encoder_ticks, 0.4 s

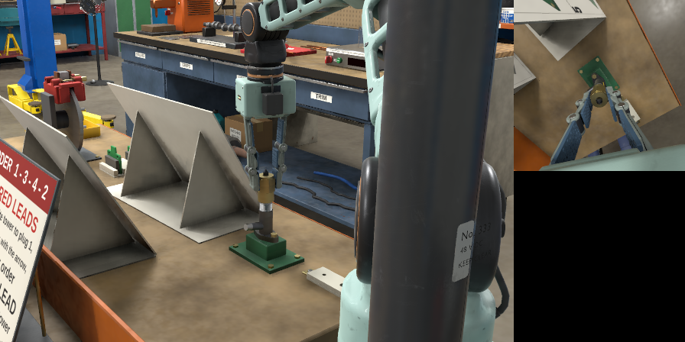R joints 45 54 42 66 -35 72 -168, 601 -252 161, 0 -1 -100, -30 -95 1, 30. Torso joints 355. Base. Camera -282 386 535, 78 -54 -32, -57 -82 0
2558,2662,2522,2795,1653,2870,140,30,355,0,0,2048

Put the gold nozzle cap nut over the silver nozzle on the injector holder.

2558,2667,2519,2803,1649,2857,143,0,355,0,0,2048
